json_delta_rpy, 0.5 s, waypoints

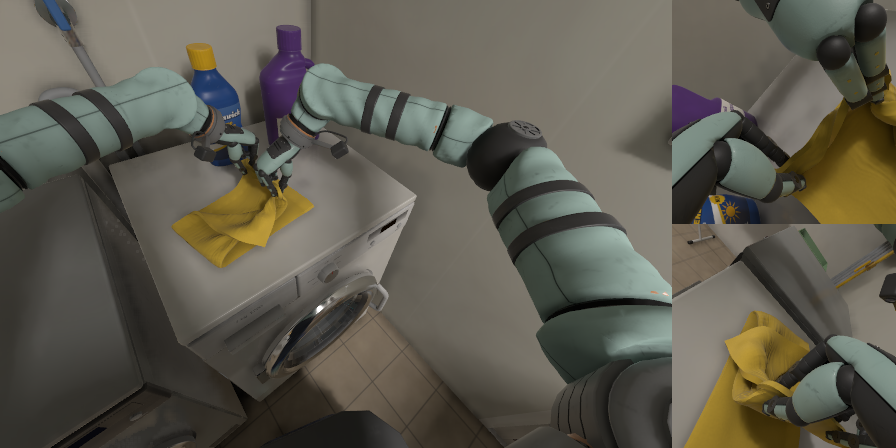R 583 -70 935, 11 2 -99, -16 99 0, 0, tips 12 30 105, 15 44 106, 5 38 53. L 668 -26 937, 8 1 -100, -45 89 -3, 0, tips 13 -30 105, 14 -44 105, 5 -38 53. Base. Head -20 38. Camera 186 -30 1289, 59 -27 -76, -34 -94 7

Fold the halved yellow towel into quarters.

{"right": {"position": {"x": 11.6, "y": -30.4, "z": -43.6}, "rotation": {"roll": 1.2, "pitch": 1.1, "yaw": -0.1}, "thumb": {"thumb_x": 2.1, "thumb_y": 16.9, "thumb_z": -5.5}, "index": {"index_x": 1.1, "index_y": -16.8, "index_z": -6.6}, "middle": {"middle_x": 0.0, "middle_y": 0.0, "middle_z": -0.1}}, "left": {"position": {"x": 13.1, "y": -27.7, "z": -43.4}, "rotation": {"roll": 2.1, "pitch": 0.0, "yaw": 0.7}, "thumb": {"thumb_x": 0.8, "thumb_y": -14.4, "thumb_z": -5.1}, "index": {"index_x": 2.6, "index_y": 13.8, "index_z": -5.7}, "middle": {"middle_x": 0.0, "middle_y": 0.0, "middle_z": -0.1}}, "base": {"forward": 0.0, "left": -0.1, "turn_left": 0.0}}
